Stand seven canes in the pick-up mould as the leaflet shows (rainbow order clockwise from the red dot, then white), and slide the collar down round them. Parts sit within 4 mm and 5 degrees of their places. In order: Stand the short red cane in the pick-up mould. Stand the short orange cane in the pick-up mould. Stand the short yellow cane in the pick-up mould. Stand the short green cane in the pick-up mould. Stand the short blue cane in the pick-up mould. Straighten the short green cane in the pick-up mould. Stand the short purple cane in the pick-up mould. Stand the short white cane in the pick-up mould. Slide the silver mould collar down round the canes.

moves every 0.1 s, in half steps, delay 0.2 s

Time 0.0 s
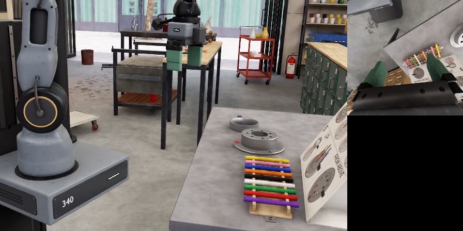C517 R507546500500600500550500586094e425492483

hold
B500500502
B500500507
B500500515
B500500524
B500500531
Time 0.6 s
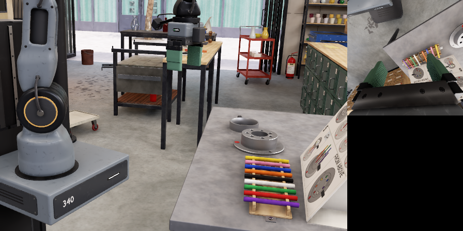C517 R507546502500600500549500587094e425492483

B500500538
R499500502 B500500544
B500500550
B500500555
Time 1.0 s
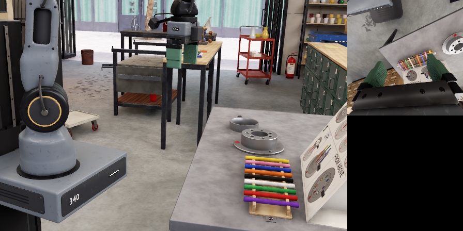C517 R505546512500600500540500591094e425492485

B500500561
B500500566
B500500570
B500500574
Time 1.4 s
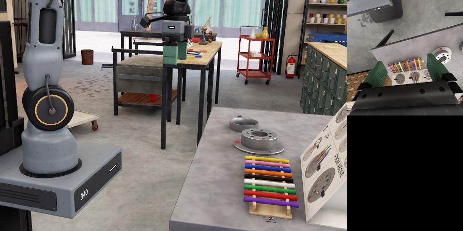C517 R500546528500600500524500597094e426492488

B500500578
R499500502 B500500580
B500500582
B500500583
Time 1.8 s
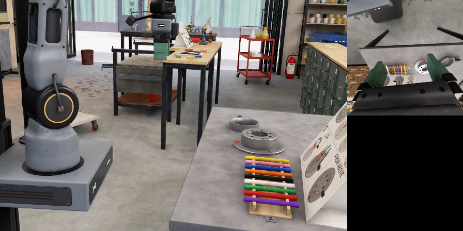C517 R489546548500600500501500600094e426492492

B500500584
B500500583
B500500583
B500500582
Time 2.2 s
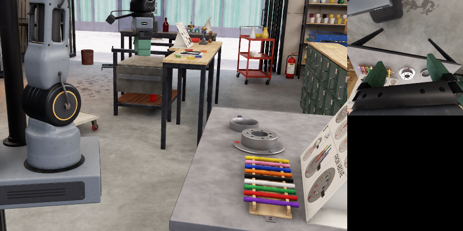C517 R471546567500600500476500597094e425492497

B500500578
B500500576
B500500573
B500500568
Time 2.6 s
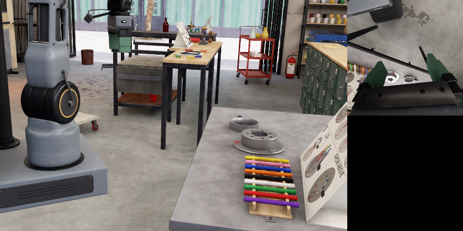C517 R451546580500600500453500589094e422492501

B500500564
B500500557
R503500499 B500500553
B500500545
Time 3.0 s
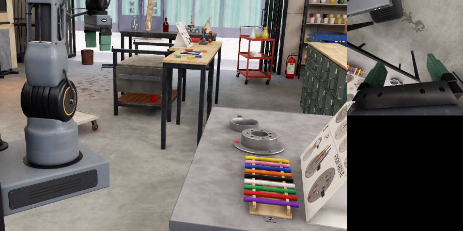C517 R431546587500600500436500577094e420492504

B500500539
B500500533
B500500526
B500500518
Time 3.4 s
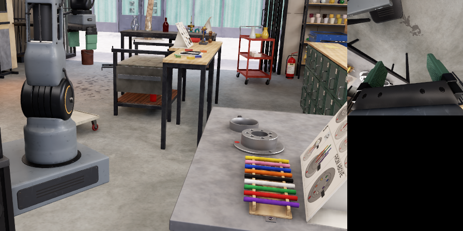C517 R420546589500600500428500569094e418492505

R503500499 B500500510
B501500505
B508500508
B520500518
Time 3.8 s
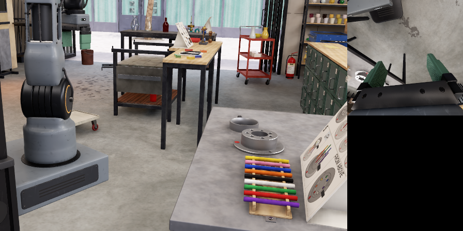C517 R414546590500600500424500564094e417492506

B532501531
R500500504 B542502542
B551502551
B557503555
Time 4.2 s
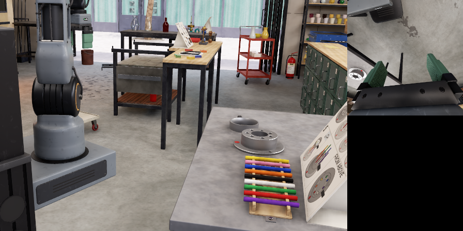C517 R413546598500600500419500559094e421492512

B561503561
B563504563
B564504562
B561503558
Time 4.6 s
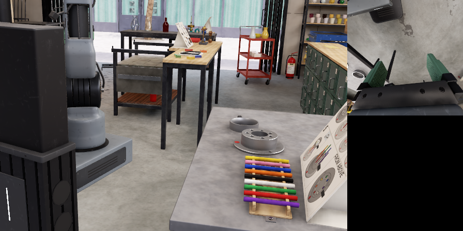C517 R409546618500600500410500544094e431492534

B554503551
R499500497 B546502545
B537502535
B526501524
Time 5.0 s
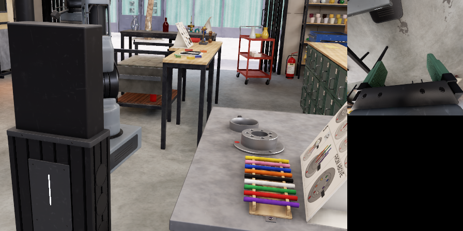C517 R400546637500600500404500527094e437492560

B514501513
R502498497 B507500500
B511500489
B523500476
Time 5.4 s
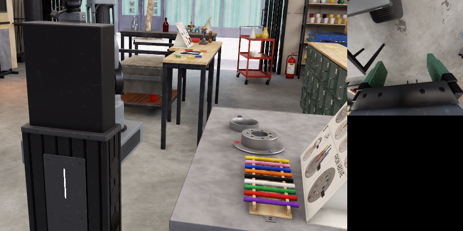C517 R397546644500600500402500521094e439492571

B535499464
R503502507 B545498453
B553498445
B559497440
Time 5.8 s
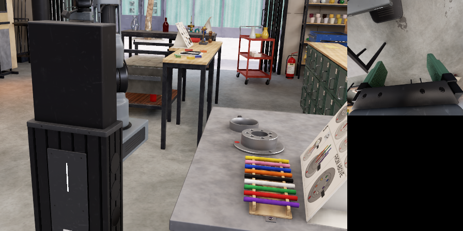C517 R408546659500600500404500529094e442492580

B563496435
B564496435
B562496439
B558497443
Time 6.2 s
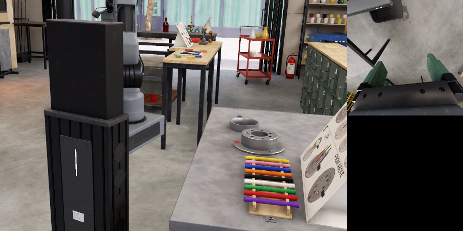C517 R435546688500600500411500546094e454492603

B551497450
B543498458
B532499469
R496498495 B521499482
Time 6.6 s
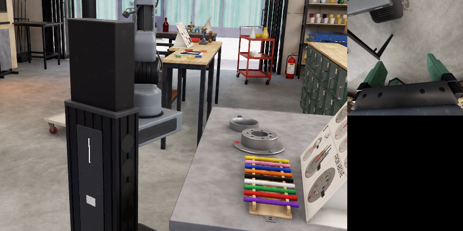C517 R465546710500600500420500561094e470492624

B509499491
B502499494
B500499486
B501499473
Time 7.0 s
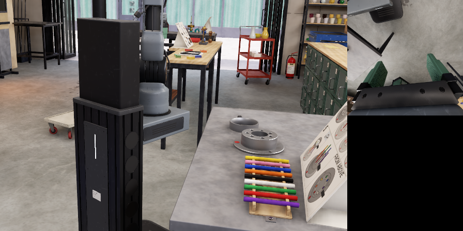C517 R475546715500600500424500565094e477492631

B502499462
B503499453
B503499444
B504499437
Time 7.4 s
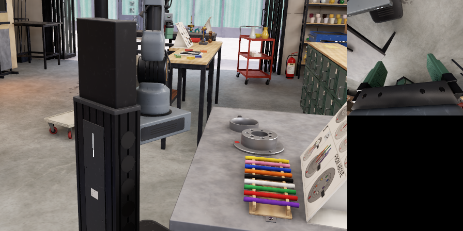C517 R484546715500600500430500571094e479492631

R503500499 B504499431
B504499426
B505499424
B505499422
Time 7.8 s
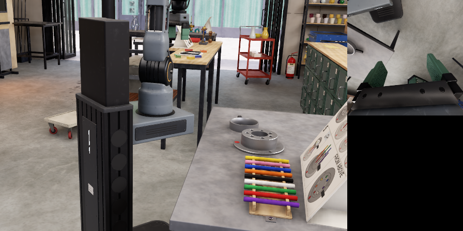C517 R505546711500600500445500584094e483492630

B505499423
B505499424
B504499428
B504499432
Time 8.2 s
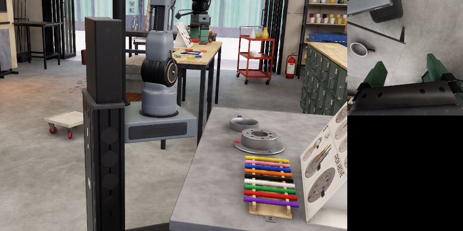C517 R528546701500600500467500594094e488492627

B504499436
B503499444
B502499453
B502499463
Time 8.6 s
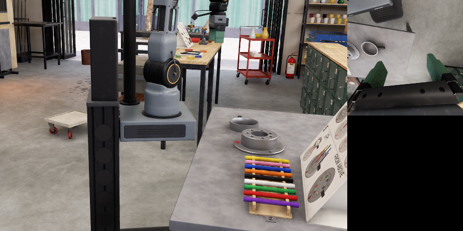C517 R546546688500600500486500599094e491492624

R499500502 B501499473
B501499484
hold
hold
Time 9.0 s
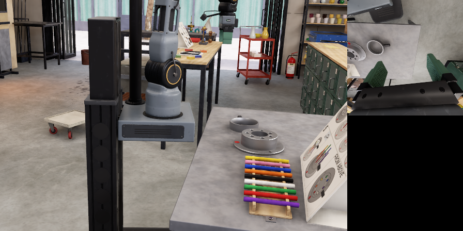C517 R553546681500600500497500600094e493492622

hold
hold
R500500500
hold
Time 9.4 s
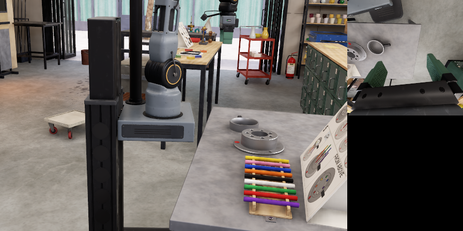C517 R554546680500600500497500600094e493492622

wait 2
R499502476500502500460 B500500500
R498506450502504501460
R498512426504510500460
R498518415507518500500
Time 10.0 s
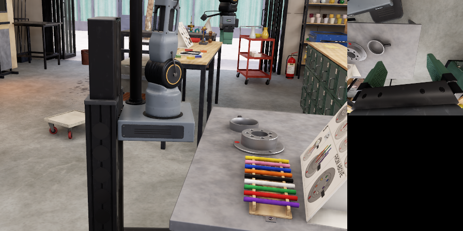C517 R554546679500600500498500600094e492492621

R498522412510526499460
R497522414513532498460
R497522421513534498460
R498520426513534498463
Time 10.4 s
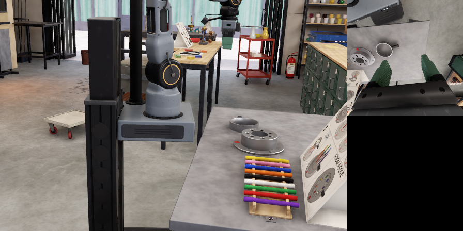C517 R553550661500600506510494599066e482492614

R499520429513536498500
R500520432513536498500
R501520430513536498500
R501520430513534498500
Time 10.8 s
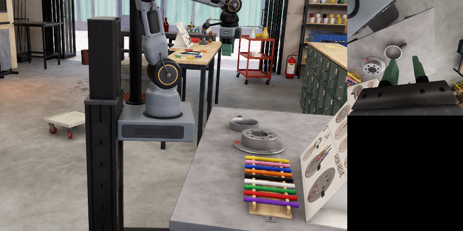C517 R552555645504599517536483592030e470495613

R499520429513534498500
R499520429512534500500
R499522429513536501500
R501522430514536499500
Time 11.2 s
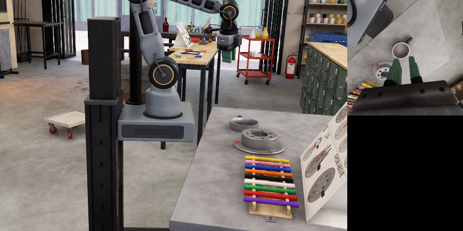C517 R552559630511596525558473577020e464496620

R500522427513534498500
R500522427513534498500
R500522427513534501500
R500522427513536501500
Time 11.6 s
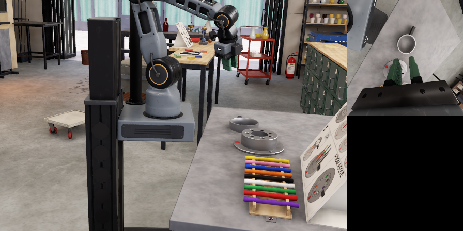C517 R552564614519593532575466556020e467496628

R502522428513536498500
R501522430513534498500
R500522427513534501500
R501522426513536501500
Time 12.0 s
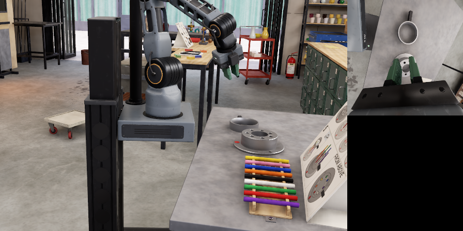C517 R552568599529589536587460530020e476494630

R502524428513536498500
R502524428513534498500
R501524426514534499500
R501524426514536499500
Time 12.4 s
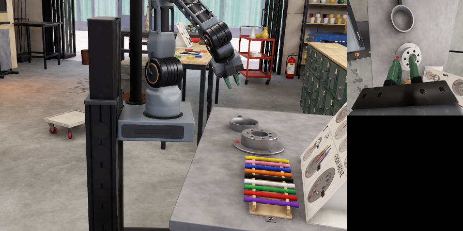C517 R552573583539585536591458502020e486492624

R500522427514536499500
R502522428512534500500
R502524428512534500500
R500524427514536499500
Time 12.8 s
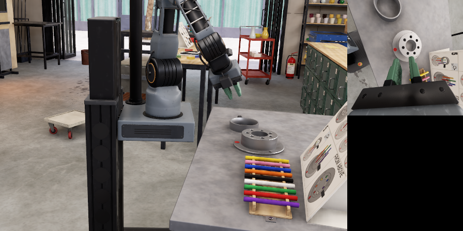C517 R552578567549580534587459473020e494492612

R500522427514536499500
R500522427513536498500
R500524427513536498500
R500524427514534499500
